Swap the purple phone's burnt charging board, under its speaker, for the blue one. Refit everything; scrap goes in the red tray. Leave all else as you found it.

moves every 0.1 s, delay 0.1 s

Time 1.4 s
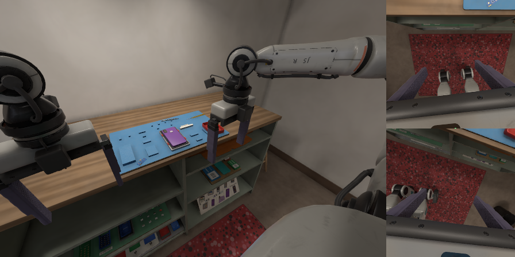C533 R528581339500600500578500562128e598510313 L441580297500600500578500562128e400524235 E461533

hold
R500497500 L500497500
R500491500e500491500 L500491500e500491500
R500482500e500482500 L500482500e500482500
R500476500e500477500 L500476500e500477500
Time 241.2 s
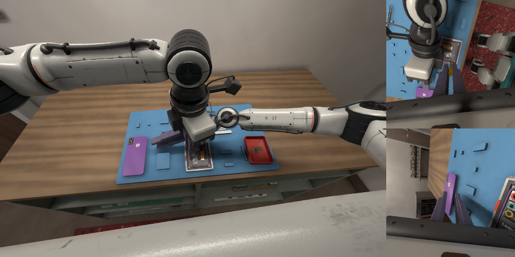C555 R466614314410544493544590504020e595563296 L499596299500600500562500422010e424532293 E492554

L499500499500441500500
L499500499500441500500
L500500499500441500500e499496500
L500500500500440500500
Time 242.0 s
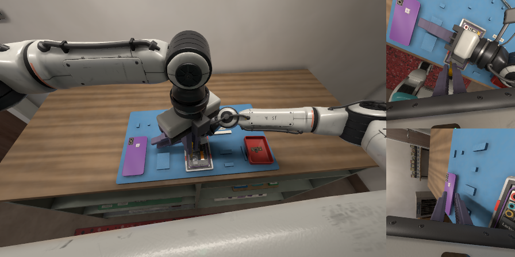C555 R466614314410544493544590504020e595563296 L499596299500600500571500570010e424531293 E492554

L500504500500488500500
hold
hold
hold
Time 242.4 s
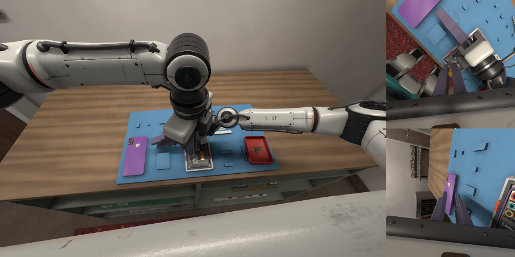C554 R466614314410544493544590504020e595563296 L499597299500600500546499589010e424531293 E492554

L500501500500525500500
L500501501500550500500
L500501501500559500500
L500501501500560500500
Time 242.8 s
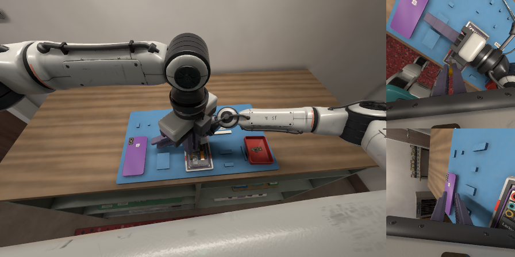C554 R466614314411544493544590504020e595563296 L499597299500600500575499567010e424532293 E492554

L500501501500560500500e501498500
L500501501500560500500
L500501500501561500500
L500501500501561500500
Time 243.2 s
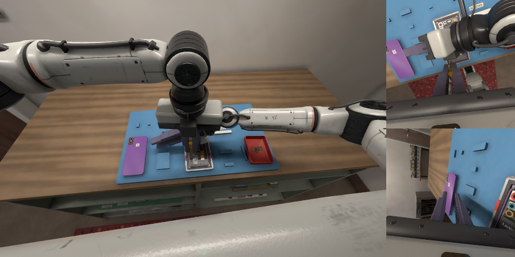C554 R466614314411544493544590504020e595563297 L499597299500600500599500484010e424531293 E492554

L501501501500560500500
L501501501500560500500
L501501500500560500500e500498500
L500501500500560500500
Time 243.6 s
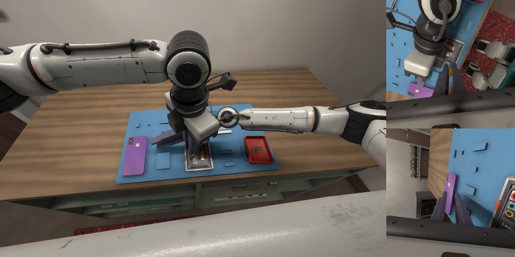C555 R466614314411544493544590504020e595563296 L499597299500600500548500412010e424533293 E492554

L500501500500560500500
L501501500500560500500
L501501500500560500500
L500501500500560500500e500500500
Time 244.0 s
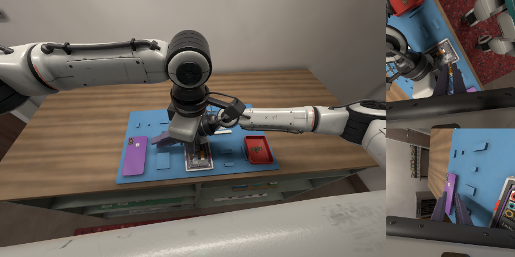C555 R466614314411544493544590504020e595563297 L499596299500600499461499408010e425533294 E492554

L500501500501559500500
L500501500501559500500
L500501499500559500500
L500501500499560500500e499500500
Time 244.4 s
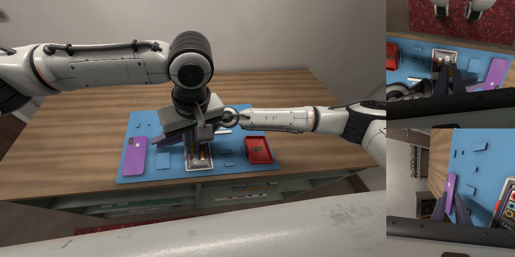C554 R466614314411544493544590504020e595563297 L499597299499600500404500473010e425533294 E492554

L500501500500560500500
L499501500500559500500
L499501500500559500500
L499501500500555500500
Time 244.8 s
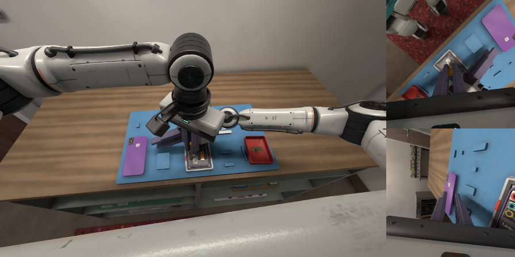C554 R466614314410544493544590504020e595563296 L499597299499600500426499567010e425534294 E492554

L500501500500535500500
hold
hold
hold
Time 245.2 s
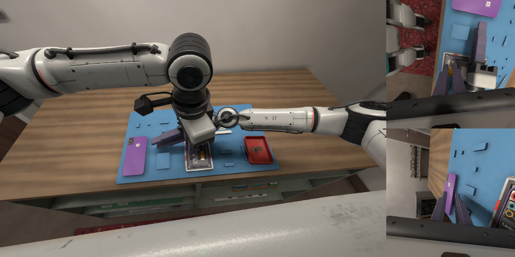C554 R466614314411544493544590504020e595563296 L499597299500600501460499592010e425535294 E492554

L500498500
L500496500500496500500e499495500
L500496500500475500500e499494500
R500500499 L500498499500453500500e500497500
